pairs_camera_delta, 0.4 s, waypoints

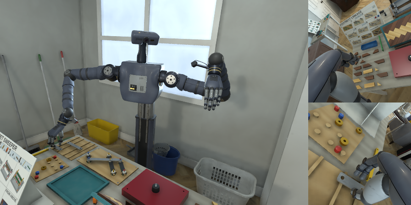R -649 283 1213, -6 95 30, -53 23 -82, 24, tips 14 27 125, 24 66 125, 7 66 125, -10 40 66, -22 39 60. L 249 4 852, -6 95 30, 27 -28 92, 96, tips 15 12 123, 21 -106 124, 4 -106 125, -13 -107 122, -28 -104 102. Base. Camera 718, 6 -95 -30

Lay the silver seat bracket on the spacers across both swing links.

R: position x=-1 y=+17 z=+5 rotation rx=+0.5 ry=-0.6 rz=-0.5 grip=-1 thumb thumb_x=+0 thumb_y=+1 thumb_z=+0 index index_x=+0 index_y=+0 index_z=+0 middle middle_x=+0 middle_y=+0 middle_z=+0 ring ring_x=+0 ring_y=+0 ring_z=+0 little little_x=+0 little_y=+0 little_z=-1 | L: position x=-1 y=+1 z=+0 | base forward=+0 left=+0 turn_left=+0.0
